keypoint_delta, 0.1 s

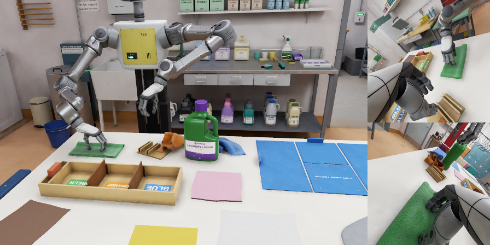R -479 725 1395, 5 100 -1, 99 -5 -16, 59, tips 12 13 134, 25 88 136, 7 88 135, -11 89 131. L -190 542 1407, -1 100 0, 80 1 60, 30, tips 15 -28 134, 25 -74 135, 7 -74 135, -11 -74 131. Base. Camera 746, -1 40 92, 100 4 0

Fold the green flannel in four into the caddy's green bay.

R499503500513500499490500503t501507500i500495500m500495500r500495500 L500500499503500504496500498t500500500i500499500m500499500r500500500
